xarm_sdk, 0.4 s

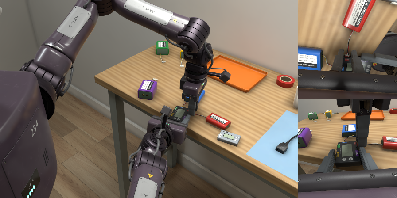R 421 385 15, 31 93 -21, 95 -32 0, 53. L 469 414 23, 0 0 -100, -31 -95 0, 16. Camera 424 -413 668, -10 80 -59, 99 11 -2
right.set_servo_cartesian([421.4, 384.7, 14.6, -179.1, -77.9, 70.6])
right.set_gripper_position(413)
left.set_servo_cartesian([469.2, 414.2, 23.3, 180.0, 0.1, -18.0])
left.set_gripper_position(125)

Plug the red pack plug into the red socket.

right.set_servo_cartesian([420.7, 384.7, 14.5, -179.0, -77.9, 70.4])
right.set_gripper_position(529)
left.set_servo_cartesian([464.1, 465.7, 51.5, 180.1, -3.5, -4.1])
left.set_gripper_position(434)
